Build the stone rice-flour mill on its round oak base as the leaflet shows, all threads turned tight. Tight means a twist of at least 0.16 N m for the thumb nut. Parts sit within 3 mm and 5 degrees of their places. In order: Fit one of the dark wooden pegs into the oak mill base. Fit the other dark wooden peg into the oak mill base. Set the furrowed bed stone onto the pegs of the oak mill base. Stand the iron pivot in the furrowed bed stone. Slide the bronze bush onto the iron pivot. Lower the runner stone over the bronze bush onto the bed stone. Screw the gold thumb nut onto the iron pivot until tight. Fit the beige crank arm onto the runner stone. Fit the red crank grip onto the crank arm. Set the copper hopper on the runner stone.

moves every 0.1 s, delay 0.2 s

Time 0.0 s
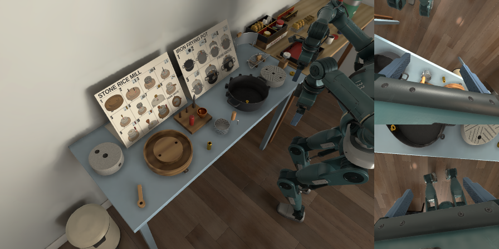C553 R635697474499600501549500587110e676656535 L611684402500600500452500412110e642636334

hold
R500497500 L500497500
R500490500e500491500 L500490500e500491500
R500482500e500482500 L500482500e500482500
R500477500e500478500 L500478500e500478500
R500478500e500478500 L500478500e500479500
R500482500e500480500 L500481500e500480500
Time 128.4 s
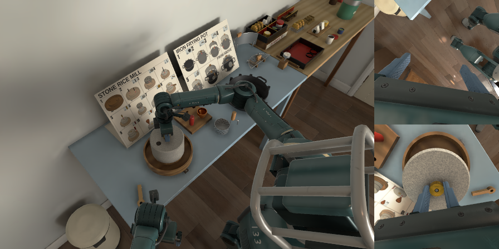C553 R484723401500600500508500400029e558672414 L484706294500600500599500488110e478641221

R500500500500559500500
R500500500500558500500
R500500500500558500500e500497500 Le500501500
R500500500500559500500
R500500500500559500500
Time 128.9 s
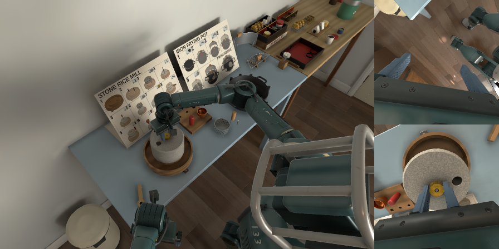C553 R484723401499600501415500447029e558672414 L484706294500600500599500488110e478640221

R500500500500559499500
R500501500500558499500
R501501499500559500500
R501501499500554500500
R501500500499534499500
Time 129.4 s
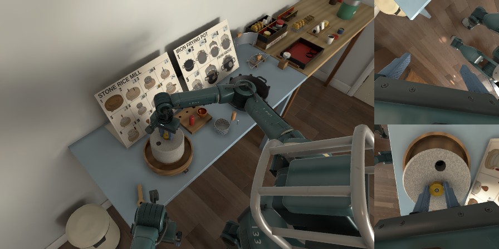C553 R483723401500600501414499552029e558671414 L484706294500600500599500488110e478641221

R501500499499512499500
hold
hold
R500500499499496499512
R500500499499489499500
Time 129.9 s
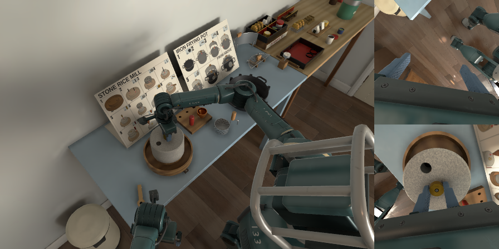C553 R483723401500600501452499588029e558671414 L484706294500600500599500488110e478641221

R500500500499471500500e500498500
R500500500499454500500
R500500500500446500500
R500500500500443501500
R500500500499443501500
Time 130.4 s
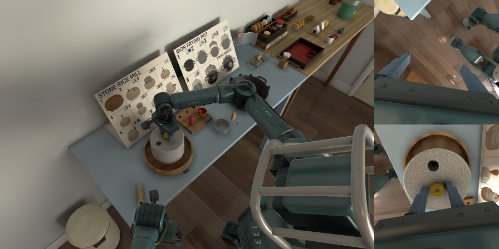C553 R484723401500600500421500561041e558671414 L484706294500600500599500488110e478640221

R500500501499444500500
R500500500500444500500
R500500500500443500500
R500500500500443500500
R500500500500444501500e500497500
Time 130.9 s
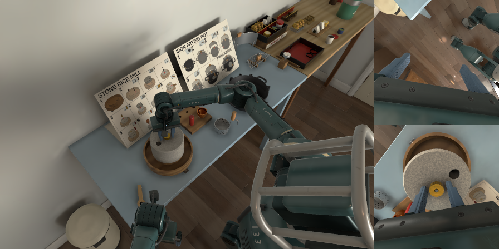C553 R484724401500600500408500462041e558672414 L484706294500600500599500488110e478641221

R500500500499444501500
R500499500499444500500
R500500500500444500500
R500501500500444500500
R500500500499444500500
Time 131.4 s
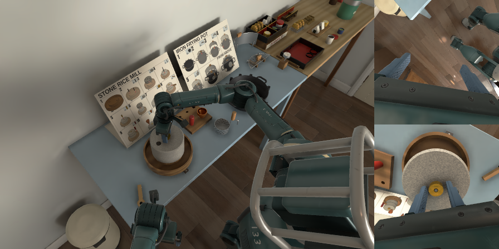C553 R484723401500600499489499401041e558672414 L484706294500600500599500488110e478641221

R500500500499444500500
R500500500500444501500
R500500500500444501500
R500500500500444500500e500498500
R500500500500444500500
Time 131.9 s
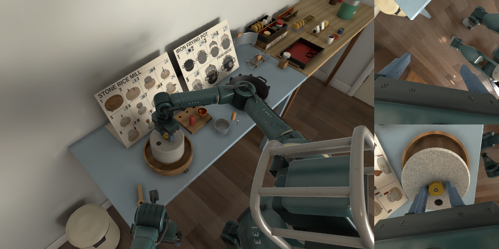C553 R484724401500600500581500441041e558673414 L484706294500600500599500488110e478641221

R500500500499444500500
R500501500499447500500
R500500500500468500500
R500500500500489500500
R500500500500498500500
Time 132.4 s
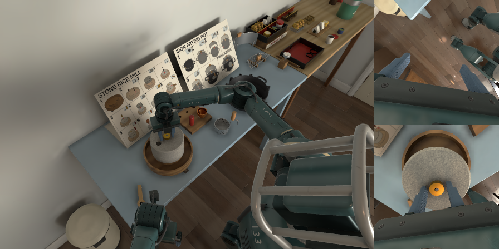C553 R484724401500600500592500540041e558672414 L484706294500600500599500488110e478640221

R500500500
R500500500500501500495
R500500500500504500500
R500500500500511500500
R500500500500529500495
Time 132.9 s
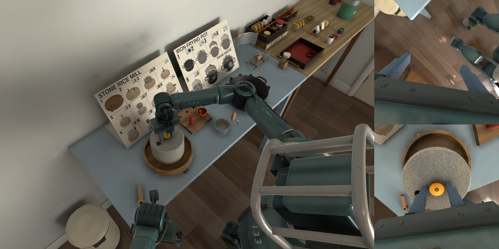C553 R484724401500600500588500548040e558672414 L484706294500600500599500488110e478640221

R500500500500546500500
R500500500500554499495
R500500500501556499500e500496500 Le501500500
R500500500501557500495
R500500500500556500500
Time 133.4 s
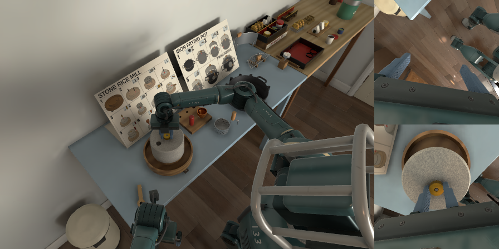C553 R484724401500600499599500489028e558673414 L484706294500600500599500488110e478640221

R500500500500556500495
R501500499500556499500
R501500499500557499500
R501500499500556499500
R501500499500556499500
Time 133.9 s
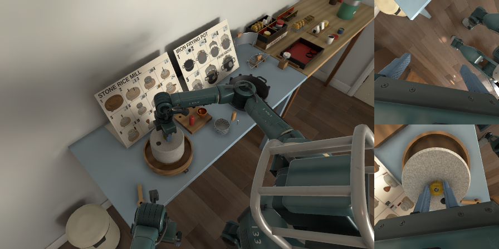C553 R483724401500600500539500408027e558672414 L484706294500600500599500488110e478640221

R501500499500557499500e501498500
R501500499500556499500
R501500499500556499500
R501500499500557499500
R501500499500557499500
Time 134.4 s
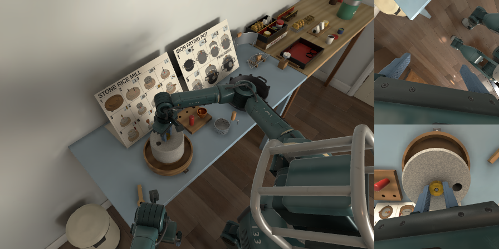C553 R483724401499600500439499421027e558672414 L484706294500600500599500488110e478640221

R501500499500556499500
R500500499500553499500e499495499
R500500499500488500500e499501500
hold
hold
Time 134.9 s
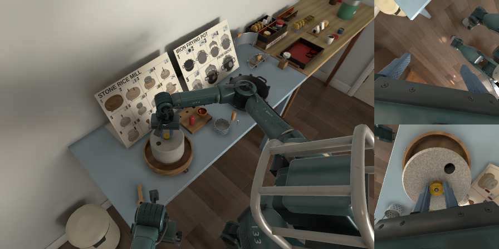C553 R484724401499600500401499512028e558671414 L484706294500600500599500488110e478640221

hold
hold
R499500501500512500495
R499500501500524500500
R500500501501528500500
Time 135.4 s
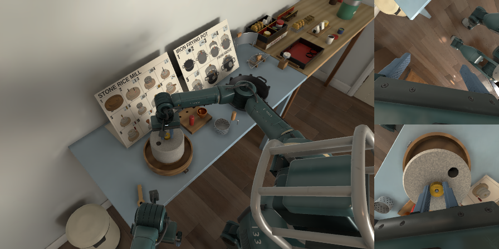C553 R484724401499600500402499482027e558672414 L484706294500600500599500488110e478640221

R500500501501527501500
R500500500500518500500
R500500500500507500505
hold
hold
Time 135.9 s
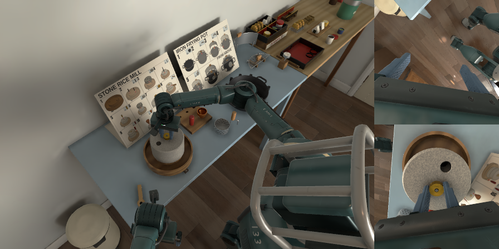C553 R484724401499600501403499522029e558672414 L484706294500600500599500488110e478640221

hold
hold
R500500500500497500500
R500500500500493500500
R500500500500494500500
hold
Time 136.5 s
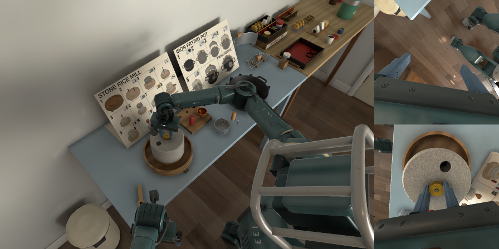C553 R484724401499600501402499521029e558672414 L484706294500600500599500488110e478640221

hold
R500500500500500500516
hold
R500499500
hold
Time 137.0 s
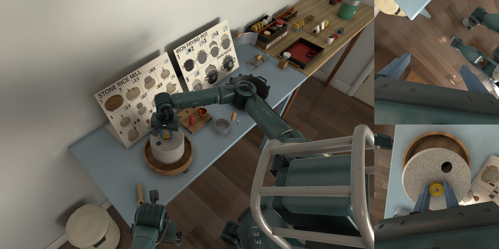C553 R484724401499600501401499516031e558673414 L484706294500600500599500488110e478640221

hold
hold
R500498500
R500488499
R499477498500497500500
R496469493501486500500
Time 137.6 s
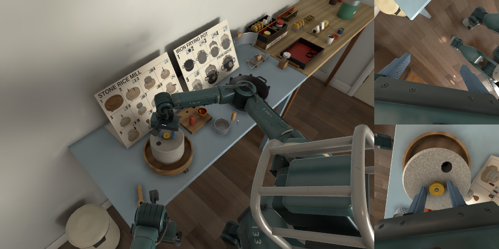C553 R484723401499600501401499516045e558672414 L484706294500600500599500488110e478640221

R493468488502475500500
R491472484503468500500
R491479483504466499500
R491487483504465499500
R491494483504465499500
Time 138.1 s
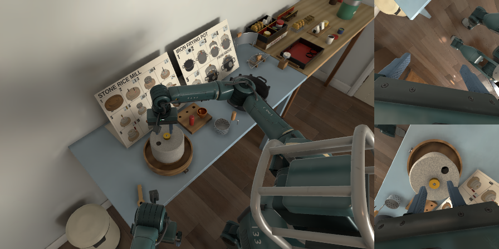C553 R481708396498600503401499484045e554666412 L484706294500600500599500488110e478640221

R491501482504465498500
R491506482504465497500e489496491
R491511482503466497500
R491514481503466497500
R491518481504465496500
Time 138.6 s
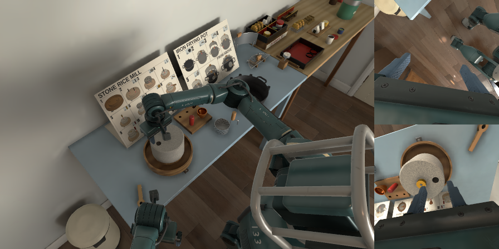C553 R476706387498599510432506427045e548663406 L484706294500600500599500488110e478640221

R490519481504465496500
R491519481504466496500
R491520481504465496500
R491520481505465495500
R490520482505466494500
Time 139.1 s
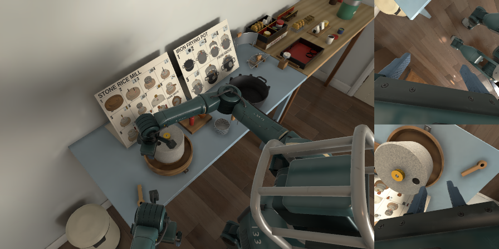C553 R471715376497599516491516402045e541666401 L484706294500600500599500488110e478640221

R490520481504466494500
R491520481504466494500
R491521481505466493500
R490520481505466493500
R491520481505466492500
